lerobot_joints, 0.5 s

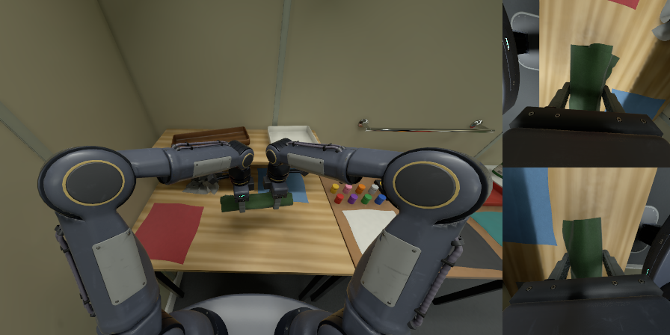R joints -19 29 5 95 -23 67 -62, 450 -87 187, 0 0 -100, -99 -13 0, 59. L joints -23 32 9 94 -24 68 -40, 436 36 188, 0 0 -100, 99 12 0, 60. Torso joints 466. Base. Head 0 42. Camera 57 0 706, 74 0 -67, 0 -100 0
{"right_j1.pos": -19.4, "right_j2.pos": 28.6, "right_j3.pos": 5.3, "right_j4.pos": 94.9, "right_j5.pos": -22.7, "right_j6.pos": 66.8, "right_j7.pos": -62.2, "right_grip.pos": 54, "left_j1.pos": -23.4, "left_j2.pos": 31.8, "left_j3.pos": 9.1, "left_j4.pos": 93.7, "left_j5.pos": -23.7, "left_j6.pos": 67.5, "left_j7.pos": -39.6, "left_grip.pos": 54, "t1.pos": 465.9, "forward.pos": 0.0, "left.pos": 0.0, "turn_left.pos": 0.0, "pan.pos": -0.1, "tilt.pos": 42.1}

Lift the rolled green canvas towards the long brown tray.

{"right_j1.pos": -19.1, "right_j2.pos": 29.0, "right_j3.pos": 5.5, "right_j4.pos": 95.2, "right_j5.pos": -23.0, "right_j6.pos": 66.1, "right_j7.pos": -62.2, "right_grip.pos": 52, "left_j1.pos": -23.5, "left_j2.pos": 32.1, "left_j3.pos": 8.8, "left_j4.pos": 94.3, "left_j5.pos": -23.9, "left_j6.pos": 66.6, "left_j7.pos": -39.4, "left_grip.pos": 52, "t1.pos": 518.5, "forward.pos": 0.0, "left.pos": 0.0, "turn_left.pos": 0.0, "pan.pos": -0.1, "tilt.pos": 42.2}
